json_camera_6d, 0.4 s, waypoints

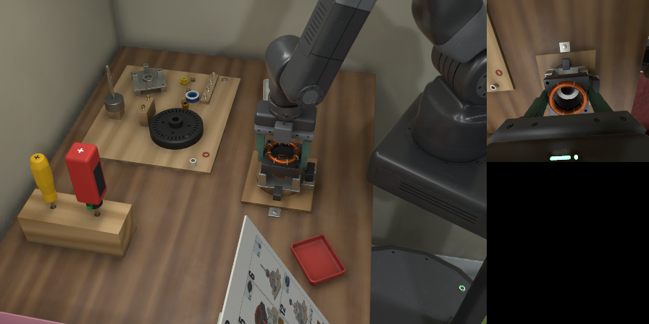R 77 -10 1095, -1 71 70, 98 13 -12, 74. Camera 1633, 1 -71 -70
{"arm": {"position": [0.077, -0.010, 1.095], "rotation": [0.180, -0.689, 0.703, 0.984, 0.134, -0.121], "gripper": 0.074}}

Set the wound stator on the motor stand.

{"arm": {"position": [0.077, -0.008, 1.097], "rotation": [0.180, -0.688, 0.703, 0.984, 0.134, -0.120], "gripper": 0.065}}
